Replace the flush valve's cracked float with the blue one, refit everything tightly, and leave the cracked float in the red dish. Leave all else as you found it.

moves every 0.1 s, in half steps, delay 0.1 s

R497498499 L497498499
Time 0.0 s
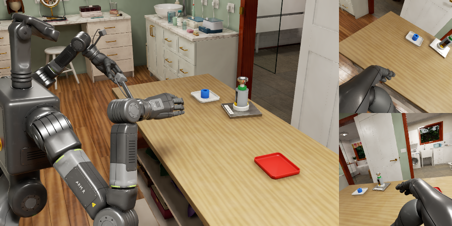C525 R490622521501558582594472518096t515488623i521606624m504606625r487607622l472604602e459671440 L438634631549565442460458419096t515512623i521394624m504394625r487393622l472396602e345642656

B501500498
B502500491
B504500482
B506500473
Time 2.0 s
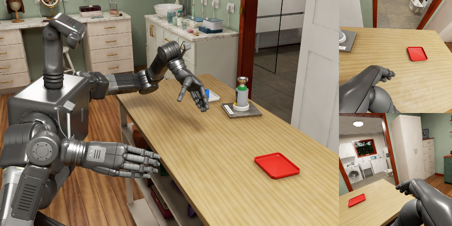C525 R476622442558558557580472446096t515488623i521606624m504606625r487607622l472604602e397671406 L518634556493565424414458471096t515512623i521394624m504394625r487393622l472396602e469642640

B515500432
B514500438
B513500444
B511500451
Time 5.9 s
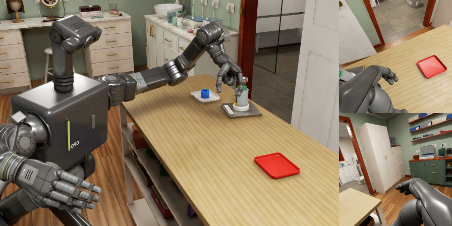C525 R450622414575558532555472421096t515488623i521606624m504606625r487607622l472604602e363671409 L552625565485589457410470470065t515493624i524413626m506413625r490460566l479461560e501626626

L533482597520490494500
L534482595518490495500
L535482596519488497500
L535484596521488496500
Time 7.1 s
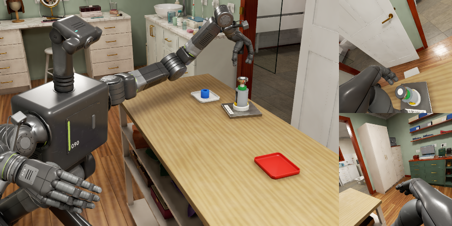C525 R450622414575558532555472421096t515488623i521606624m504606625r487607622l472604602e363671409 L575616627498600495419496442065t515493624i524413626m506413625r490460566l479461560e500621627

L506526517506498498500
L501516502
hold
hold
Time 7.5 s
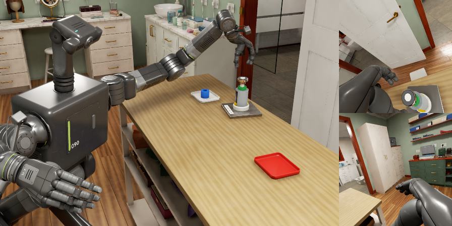C525 R450622414575558532555472421096t515488623i521606624m504606625r487607622l472604602e363671409 L577621634499600500420499440065t515493624i524413626m506413625r490460566l479461560e498622629

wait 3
L499496498
L498494497
hold
hold
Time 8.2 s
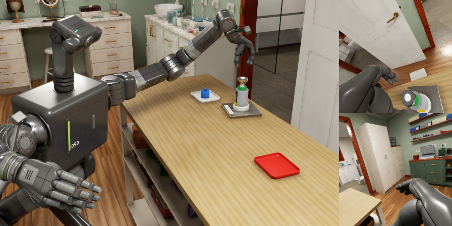C525 R450622414575558532555472421096t515488623i521606624m504606625r487607622l472604602e363671409 L577620633500600500420500440065t515493624i524413626m506413625r490460566l479461560e498622628

L499498498
Lt500498500m500501500
L500510500t500495500i500501500m500502500
L500524504t500499500i500499500m500501500
L503538508t500495500i500502500m500503500l500500499
L503548508499500498500t500501500m500501500
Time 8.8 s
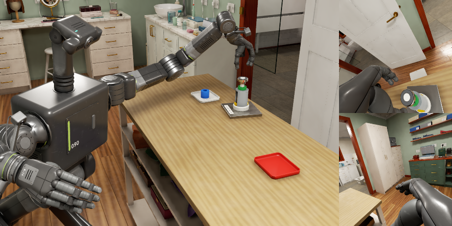C525 R450622414575558532555472421096t515488623i521606624m504606625r487607622l472604602e363671409 L577623633500600500420500440061t515490624i524414626m506414625r490460566l479461560e497623630

L502548506
L499542503
L499536498
L499532498t500499500m500501500
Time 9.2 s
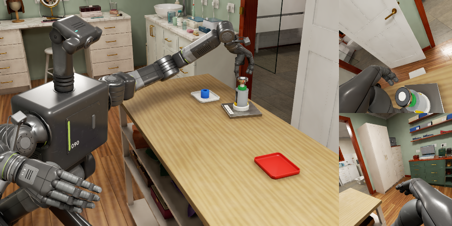C525 R450622414575558532555472421096t515488623i521606624m504606625r487607622l472604602e363671409 L578632635500600500420500440060t515490624i524415626m506415625r490460566l479461559e491624634

L499522498t500495500i500504500m500505500
L499510498
Lt500495500i500504500m500505500
Lt500496500i500505500m500505500
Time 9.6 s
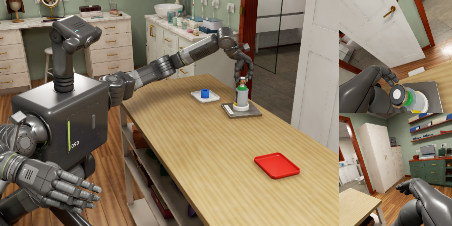C525 R450622414575558532555472421096t515488623i521606624m504606625r487607622l472604602e363671409 L578639635500600500420500440054t515488624i524418626m506419625r490460566l479461559e489624636

Lt500496500i500505500m500505500
Lt500496500i500505500m500505500
Lt500501500i500506500m500505500
Li500506500m500505500
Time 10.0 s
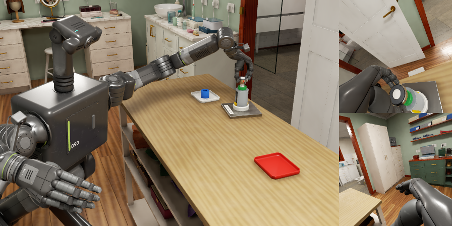C525 R450622414575558532555472421096t515488623i521606624m504606625r487607622l472604602e363671409 L578638635500600500420500440045t515484624i524423626m506425625r490460566l479461559e489624636

Li500503500m500500499
Lt500487498i499506498m500505498r500500499
Lt502471494i498513497m500512496r500500497l500499498
Lt504458486i498520494m499520493l501500497
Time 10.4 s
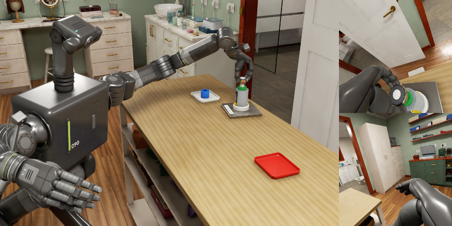C525 R450622414575558532555472421096t515488623i521606624m504606625r487607622l472604602e363671409 L578639635500600499420500440042t515484624i524427625m506427625r490460566l479461559e489624636

Lt504459486i498521494r500500497l501500497
L499492498t504458485i498523493m499521492r500500497l501500498
L500488500r500500497l500500498
L500482500r500500497l500500498
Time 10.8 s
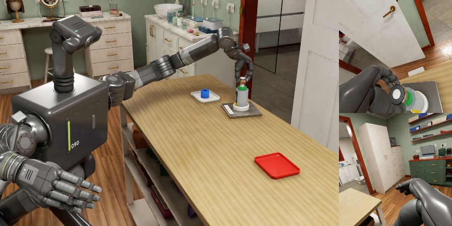C525 R450622414575558532555472421096t515488623i521606624m504606625r487607622l472604602e363671409 L578639635500600500420500440039t515482624i524427625m505428625r490460562l479461556e489624636

L499478498i497522494r500500497l500500498
L499472498
L499478498r500499497l500499498
L499484498
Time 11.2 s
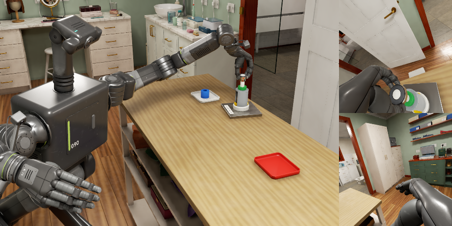C525 R450622414575558532555472421096t515488623i521606624m504606625r487607622l472604602e363671409 L578635635500600499420500440039t515482624i525428625m505428625r490460559l479461553e490624635

hold
hold
L496482498r499499499l500499499
L490468495
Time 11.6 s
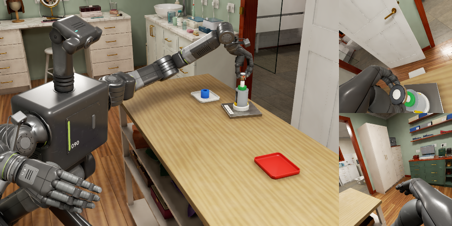C525 R450622414575558532555472421096t515488623i521606624m504606625r487607622l472604602e363671409 L578633635500600500420500440039t515482624i525428625m505428625r490459557l479460552e491624635

L467466485
L441476474r500498499
L416488468
L404502464
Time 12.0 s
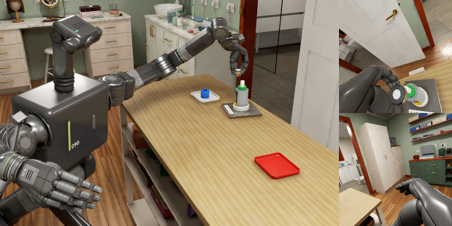C525 R450622414575558532555472421096t515488623i521606624m504606625r487607622l472604602e363671409 L570628631501600500420500440039t515482624i525428625m505428625r490458556l478459551e489623636

L405524463501500502500e413482546
L415548464e413486539
L435574472e418488531
L452590481e425488524
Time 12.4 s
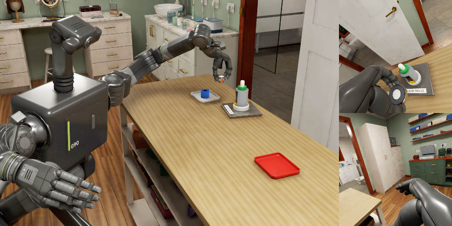C525 R450622414575558532555472421096t515488623i521606624m504606625r487607622l472604602e363671408 L551635625501600501420501440039t515482624i525428625m505428625r490457556l478459551e471620646

L462600484e441492516
L467600485
L473596487
L477588491
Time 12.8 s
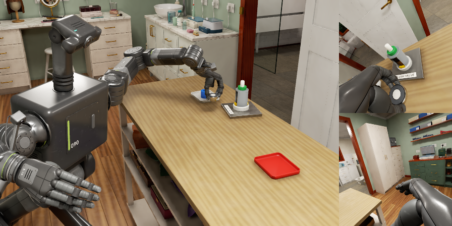C525 R450622414575558532555472421096t515488623i521606624m504606625r487607622l472604602e363671409 L543656622500600501420501440039t515482624i525428625m505428625r490457556l478459551e458618650

L487572494
L495556496t503467490i497517495m500515495
L499538498t501488498i499506499m500505499
L502524499t500501500i500499500m500499500
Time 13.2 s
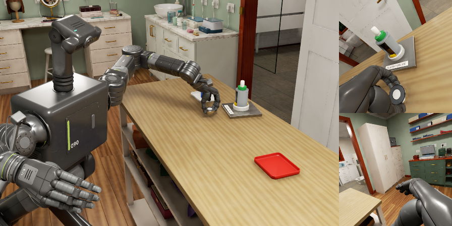C525 R450622414575558532555472421096t515488623i521606624m504606625r487607622l472604602e363671409 L540670621500600500420500440040t515483624i524428625m505428625r490457556l478459551e455616650

L502510499t500501500i501499500m500499500
Lt500501500i500498500m500498500
Lt500501500i500498500m500498500
Lt500504500i500495500m500495500r500501501l500501501
Lt500509500i500490500m500489500r500501502l501502503
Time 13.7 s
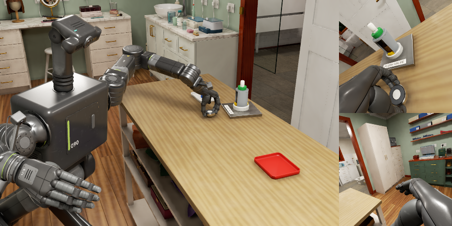C525 R450622414575558532555472421096t515488623i521606624m504606625r487607622l472604602e363671409 L541673621500600500420500440045t515486624i524425626m505425625r490457556l478459551e455616650

Li500489500m501489500r500502506l501502505
Lt500505500i499493500m501493500r500501504
L502500499t500501500r500503504
Lr500502503l500500502
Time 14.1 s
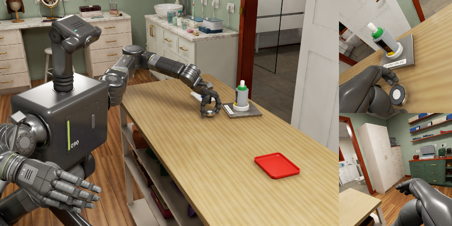C525 R450622414575558532555472421096t515488623i521606624m504606625r487607622l472604602e363671409 L541673621500600500420500440064t515494625i524414626m506414625r490459561l479461555e455616650

Lt500499500r500501503
Lr500500502l500500502
Lr500500502
L502488499r500500502l500500502
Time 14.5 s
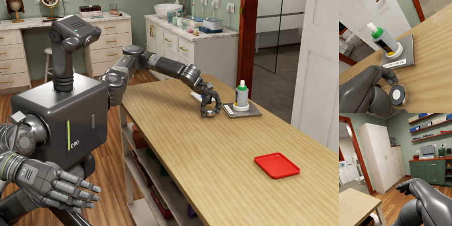C525 R450622414575558532555472421096t515488623i521606624m504606625r487607622l472604602e363671409 L541673621500600500420500440064t515493624i524414626m506414625r490461564l479461558e455616650

L502472499
L502454499500502500500t500495500i500504500m500504500r500499501
L504436500500506500500e500510500
L514418503500514500500t500499500i500499500m500501500
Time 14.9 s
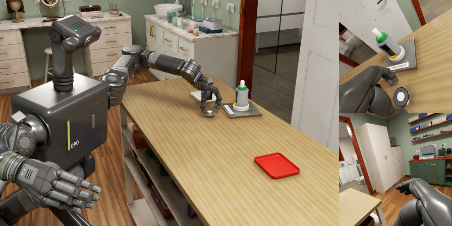C525 R450622414575558532555472421096t515488623i521606624m504606625r487607622l472604602e363671409 L541666621500600500419500441060t515491625i524416626m506416625r490460566l478461559e455616650

L526406507500524500500t501490499i500504499m500505499r500500499l501500499
L535400511501532502500t500499500i500501500m500501500r499500500l501500500
L541396512500536500500t501491499i500505499m500505499r500500499l500500499
L548404517500538500500t500503500i500499500m500498500r500500501l500500501
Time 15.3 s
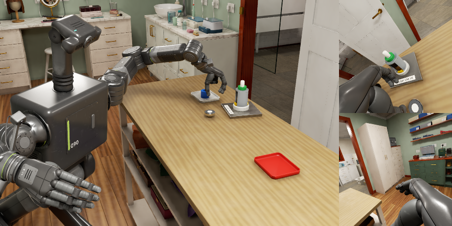C525 R449622414575558532555472421096t515488623i521606624m504606625r487607622l472604602e363671409 L547646623500600500410500456051t515485624i523419625m506419625r490460566l479461559e457617650

L559420522500538500500t500503500i500499500
L574444527500538500500
L591466532502538499500
L595490534502534499500
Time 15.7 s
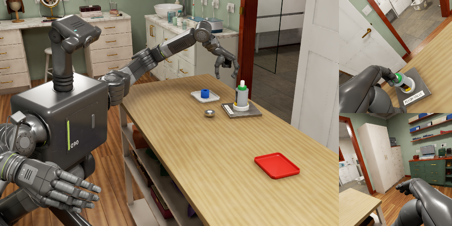C525 R449622414575558532555472421096t515488623i521606624m504606625r487607622l472604602e363671409 L558632627500600499402499479054t515487624i524418625m506418625r490460566l479461560e469619647

L592506534502532499500
L571520526502524499500
L540532515502512499500
L513528506503528498500
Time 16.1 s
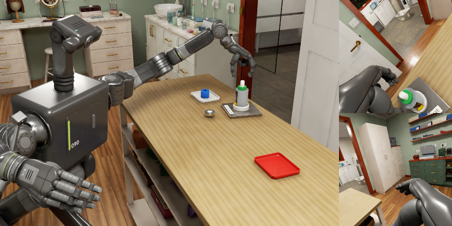C525 R450622414575558532555472421096t515488623i521606624m504606625r487607622l472604602e363671409 L577634634499600499400499503055t515488624i524418625m506418625r490460566l479461560e485622639

L501512502502566499500
L498500501500588500500
L501498497499580498500
L501498497502568499500
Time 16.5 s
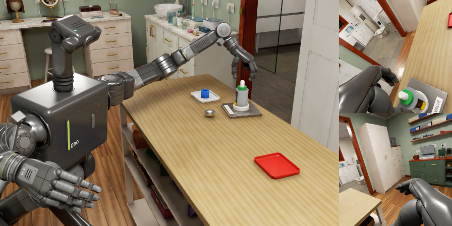C525 R450622414575558532555472421096t515488623i521606624m504606625r487607622l472604602e363671409 L578637635499600500412500547055t515488624i524418625m506418625r490460566l479461560e490623635

L500498500502562499500
L500496496502546499500
L497496495503522501500
hold
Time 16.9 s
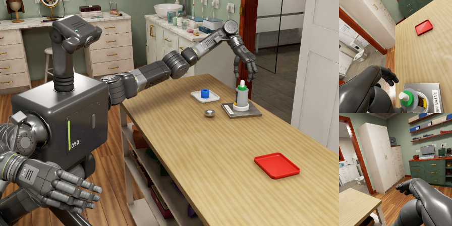C525 R450622414575558532555472421096t515488623i521606624m504606625r487607622l472604602e363671409 L578637634500600500435500576055t515488624i524418625m506418625r490460566l479461560e502618624

hold
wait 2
L499498498
hold
L497496499
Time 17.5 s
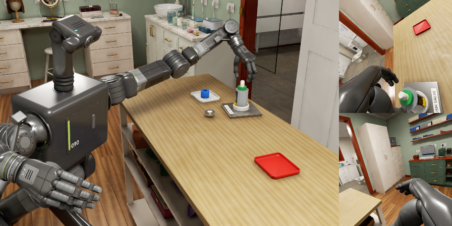C525 R450622414575558532555472421096t515488623i521606624m504606625r487607622l472604602e363671409 L578637635500600501436499577055t515488624i524418625m506418625r490460566l479461560e503617623

hold
hold
L499500498t500499500i500501500
L499508498499500498500t500497500m500501500
L499520498t500492500i500504500m500503500r500500498l500500499
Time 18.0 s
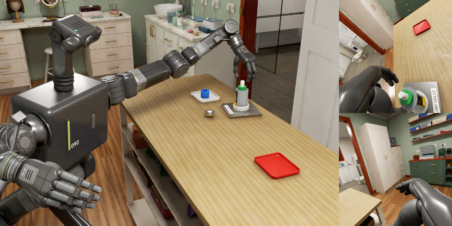C525 R450622414575558532555472421096t515488623i521606624m504606625r487607622l472604602e363671409 L578637635500600501436499577055t515488624i524418625m506418625r490460566l479461560e503617623

L499530498t500498500i500501500m500501500r500500499
L499534498t500493499i500504500m500504500r500500498
L499530498t500503500i500499500m500501500r500500501
L498524497t500499500i500502500m500502500l500500501
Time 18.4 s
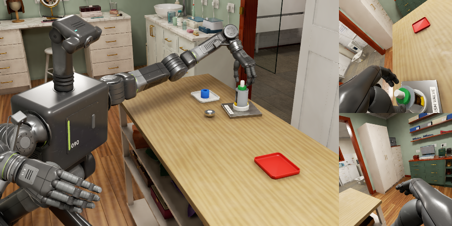C525 R450622414575558532555472421096t515488623i521606624m504606625r487607622l472604602e363671409 L578643635500600500436500577047t515483624i523421625m506420625r490460565l478461559e500622626

L498512497t500497500i500505500m500504500
L499504498t500496500i500505500
Lt500496500i500505500m500504500
Lt500497500i500505500m500504500
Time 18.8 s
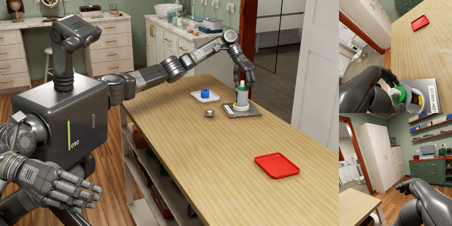C525 R450622414575558532555472421096t515488623i521606624m504606625r487607622l472604602e363671409 L578647635500600500436500577040t515480624i523425625m506424625r490460566l478461560e499624628

Lt500497500i500505500m500504500
Lt500497500i500505500m500504500
Lt500497500i500505500m500504500
Lt500502500i501500500m500504500
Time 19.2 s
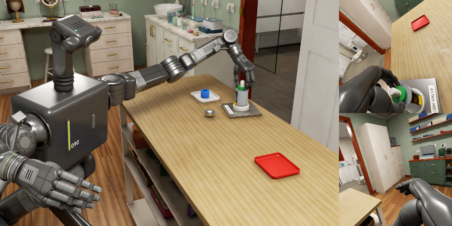C525 R450622414575558532555472421096t515488623i521606624m504606625r487607622l472604602e363671409 L578647635500600500436500577033t515477624i524430625m506429625r490460566l478461560e499624628

Li500499500m500504501
L499498498t500499500i500502499m500499500
Lt500491499i499506499m500502499r500500499l501500499
Lt501486498i499508499m500504498r500500497l501500497
L499498498500494500500t501488498i499507499
L500498500500468500500i499507498r500500497
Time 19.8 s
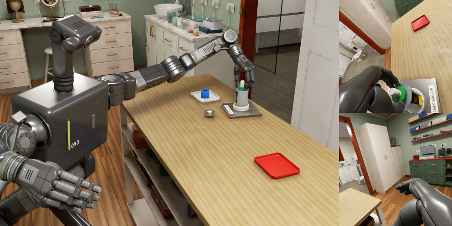C525 R450622414575558532555472421096t515488623i521606624m504606625r487607622l472604602e363671409 L578647635500600500436500577030t515477624i524431626m506432625r490460565l479461559e499624628

L498498501500440500500t501488497i499507498r500500497l501499497
L497498499500424500500t501487497i499508498m500504499r500500497
L498498497497414499500t501486496i499509498m500505498r500500497
L500498496497406499500t502484496i498510498m500506498r500500497l500500498e441476537
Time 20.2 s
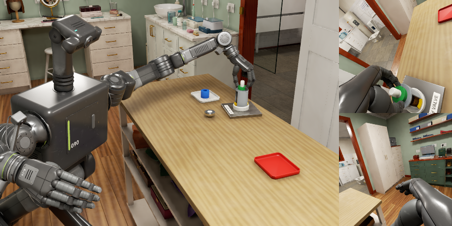C525 R450622414575558532555472421096t515488623i521606624m504606625r487607622l472604602e363671409 L578647635500600500409500543029t514476624i524432625m506432625r490460561l479460555e487624637

L500498496500402500500t503484496l500500498
L501498497500398500500r500499497l500500498
L501498497500396500500t505484496l500499498
L501498497500392500500
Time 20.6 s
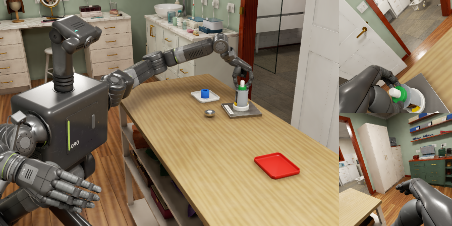C525 R450622414575558532555472421096t515488623i521606624m504606625r487607622l472604602e363671409 L578647635500600499402500482029t513476624i524432626m506432625r491460558l479460553e480621642

L501498497500386500500
L503498498501382502500i499510497r499499499l500499499
L502498496501398502500e584532430
L501498494501430502500
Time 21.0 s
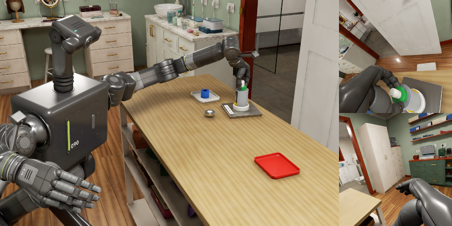C525 R450622414575558532555472421096t515488623i521606624m504606625r487607622l472604602e363671409 L578647635501600499452500412029t514476624i524433625m506433625r490459557l478459551e492627634

L501498497501454502500r500498499
L501498497499464503500
L501498497498468501500e524488475
L502500496500468500500e518466484
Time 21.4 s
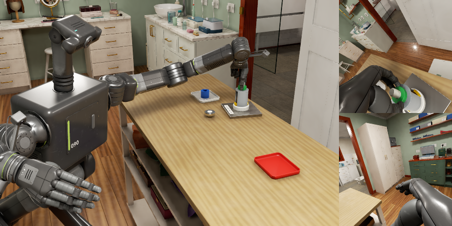C525 R450622414575558532555472421096t515488623i521606624m504606625r487607622l472604602e363671409 L578647635500600499484500401029t513476624i524433625m506433625r490457556l478458551e502629625

L502500496501468502500t507483496e514456484
L502500496499466503500t504490498i499505499m500503499e518450479
L502500496498462501500t501498500i500501500m500501500e516448476
L502500496500458500500t500501500i500499500m500499500e522450467
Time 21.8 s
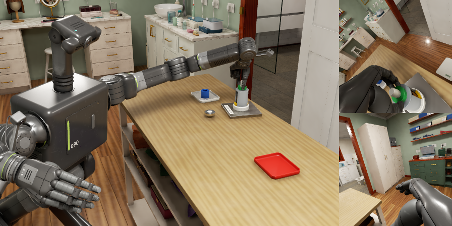C525 R449622414575558532555472421096t515488623i521606624m504606625r487607622l472604602e363671409 L578647635500600500508500400029t513476624i524432625m506432625r490457556l478458551e504621621

Re503500501 L502500499500456500500t500502500i500499500m500499500e525456458
L502498499498456501500t500503500i500498500m500499500e529464449
L499494498498458501500t501503500i500498500m500498500
L498494497500474500500t501507500i500492500m500492500r500502502l500501502e520482464
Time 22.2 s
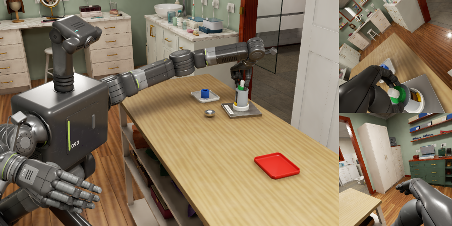C525 R450622414575558532555472421096t515488623i521606624m504606625r487607622l472604602e364671409 L578647635500600499539499408034t513479624i524430625m506429625r490457556l478458551e509612613

L499496498500496500500t502507500i499491500m500489500r500501504l500501503
L498494501500528500500m500491500r500503505l501503504
L496496500500556500500m500497500r500501506l501501505
L496496500499574498500
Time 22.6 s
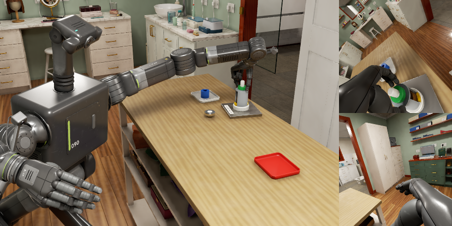C525 R450622414575558532555472421096t515488623i521606624m504606625r487607622l472604602e364671409 L578647634500600500533500406051t514486624i524421625m506419625r490459560l479461554e510610611

L497498499499590498500r500500504l500500503e432520583
L497498499500604500500
L497498499500612500500r500500502l500500502
L499496498499614498500r500500502
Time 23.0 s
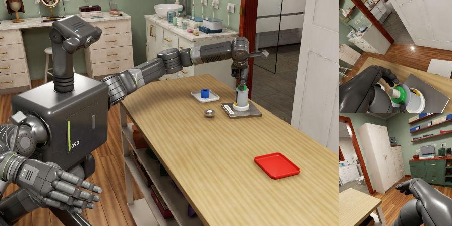C525 R450622414575558532555472421096t515488623i521606624m504606625r487607622l472604602e364671409 L578647635500600499466499406051t515486624i524421625m506420625r490460565l478461558e497615629

L499496498499614498500
L499498498501614497500
L499498498501612497500
L500498500500608500500
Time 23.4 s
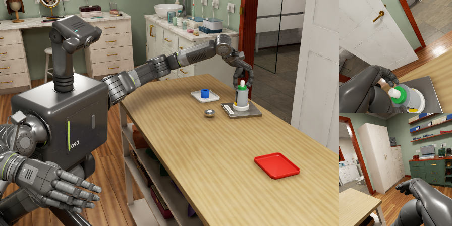C525 R450622414575558532555472421096t515488623i521606624m504606625r487607622l472604602e364671409 L578647634500600500408500461051t515486624i524421625m506420625r490460566l478460559e484624640

L500498500500606500500
L501498497499604498500
L501496497499598498500t500495500i500505500m500505500
L501496497502588499500
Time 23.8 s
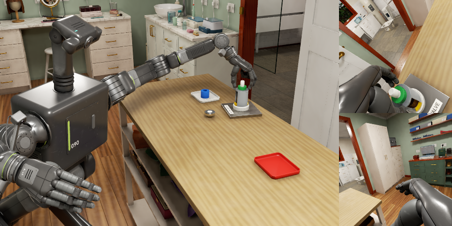C525 R450622414575558532555472421096t515488623i521606624m504606625r487607622l472604602e364671409 L578647635500600499406500535051t515486624i524421625m506420625r490460566l478460559e483624640

L500496500502580499500t500495500i500505500m500505500
L499498498500562500500t500496500i500505500m500505500
L500498496500532500500t500497500i500505500m500505500
Lt500497500i500505500m500505500
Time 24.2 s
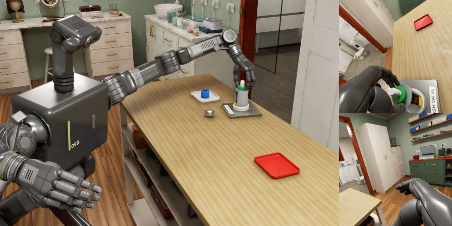C525 R450622414575558532555472421096t515488623i521606624m504606625r487607622l472604602e364671409 L578647635500600499433501574040t515481624i524426625m506426625r490460566l478460559e494617632

L497496499t500497500i500505500m500505500
L497496499500482500500t500496500i500505500m500505500
L497498499500454500500i500501500m500499500
L498498501500432500500i500502499m500501499
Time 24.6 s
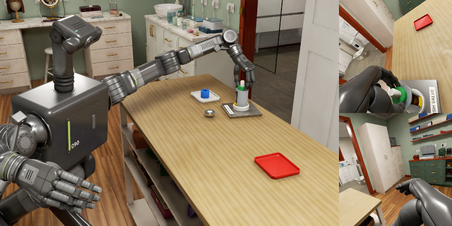C525 R450622414575558532555472421096t515488623i521606624m504606625r487607622l472604602e364671409 L578647634500600500430500571032t514479624i524432626m506431625r490460566l478460559e494617632

L497498499500418500500t502490498i499505498m500504498r500500497l500500498
L498496497500406500500t503485497i499509498m500508498
L500496496500398500500t503484496i499510498r500500497l501500497
L500496496500394500500i499511498m500508498r500500497
